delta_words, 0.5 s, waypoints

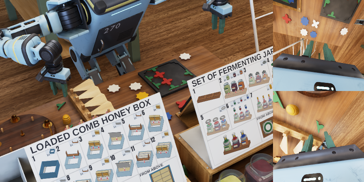R -385 1060 1370, 0 100 1, -94 0 35, 38. L 293 892 1546, 1 100 0, -50 0 87, 34. Base. Camera 1132, -4 62 79, 100 6 0

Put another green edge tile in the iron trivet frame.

R left 13 down 28 near 4 cw 5 L right 1 B500500500
